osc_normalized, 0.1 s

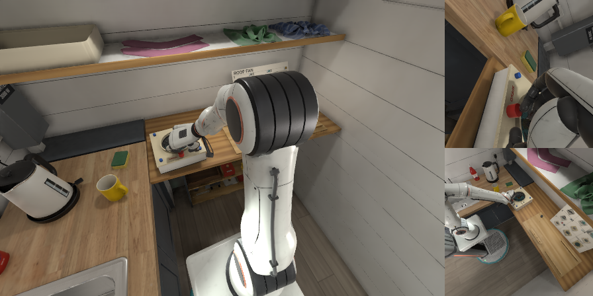R 619 64 90, 40 -10 -91, 31 95 3, 17, tips 24 39 155, 25 92 151, 9 62 105, -14 57 94, -30 55 85. Camera 12 125 725, 63 -27 -73, -40 -92 0

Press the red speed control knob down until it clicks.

[0.000, -0.002, 0.061, 0.000, 0.000, 0.000, 0.70, 0.000, 0.000, 0.000, -0.001, 0.007, 0.008, 0.000, 0.000, 0.000, 0.000, 0.000, 0.000, 0.000, 0.000, 0.000]
